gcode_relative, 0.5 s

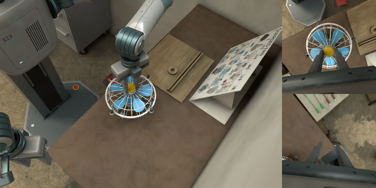R 511 -270 238, 0 0 -100, -72 -70 0, 51. L 531 141 180, 0 0 -100, 26 97 0, 39. Base. Camera 841 -210 952, -29 40 -87, 78 63 3

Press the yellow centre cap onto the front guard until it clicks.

T2 G91 G1 X-0.2 Y0.2 Z1.7 A0.1 B-0.1 C1.8 S0.0
